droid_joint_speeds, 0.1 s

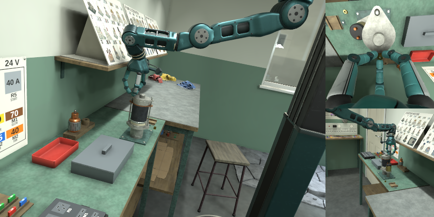R joints -17 61 27 -30 -112 -49, 613 112 215, 7 1 -100, 46 89 4, 13, tips 0 -14 152, 13 7 153, -14 8 152. Torso joints 813. Base. Camera 273 985 462, 21 -93 -31, -95 -27 18

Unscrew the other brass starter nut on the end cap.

[0.00, 0.00, 0.00, 0.00, 0.00, 0.00, 0.94, 0.000, 0.012, 0.000, 0.000, 0.000, 0.000, 0.009, -0.005, 0.000, 0.000, 0.000, 0.000, 0.00]
